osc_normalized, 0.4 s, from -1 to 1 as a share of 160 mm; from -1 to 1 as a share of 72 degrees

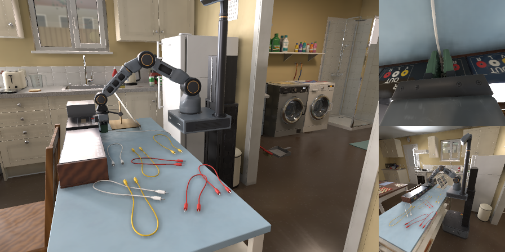R 591 -42 48, -1 0 -100, -2 100 0, 11. Base. Camera 650 1390 472, -37 -88 -28, -92 39 1

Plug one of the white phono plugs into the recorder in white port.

[0.000, 0.000, 0.000, 0.000, 0.000, 0.000, 1.00, 0.000, 0.000, 0.000]
